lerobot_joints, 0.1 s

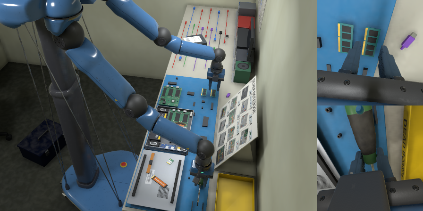R joints 13 39 36 0 -75 -103, 622 -346 51, 0 0 -100, 100 -1 0, 27. L joints 10 40 37 0 -77 -100, 633 313 59, 0 0 -100, 100 -1 0, 36. Torso joints 834. Base. Camera 618 -1194 1259, -15 73 -67, 98 19 -1
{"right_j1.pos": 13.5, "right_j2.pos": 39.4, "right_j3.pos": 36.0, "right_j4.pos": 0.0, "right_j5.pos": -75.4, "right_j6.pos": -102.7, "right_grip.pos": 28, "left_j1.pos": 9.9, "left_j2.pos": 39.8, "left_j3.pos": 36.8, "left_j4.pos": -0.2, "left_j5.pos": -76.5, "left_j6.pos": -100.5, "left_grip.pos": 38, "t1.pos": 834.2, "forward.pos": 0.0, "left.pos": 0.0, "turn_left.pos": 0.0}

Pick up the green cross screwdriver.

{"right_j1.pos": 13.7, "right_j2.pos": 34.6, "right_j3.pos": 46.8, "right_j4.pos": 4.2, "right_j5.pos": -82.4, "right_j6.pos": -103.5, "right_grip.pos": 19, "left_j1.pos": 9.1, "left_j2.pos": 35.0, "left_j3.pos": 47.1, "left_j4.pos": 3.4, "left_j5.pos": -82.5, "left_j6.pos": -100.2, "left_grip.pos": 53, "t1.pos": 834.2, "forward.pos": 0.0, "left.pos": -0.1, "turn_left.pos": 0.0}
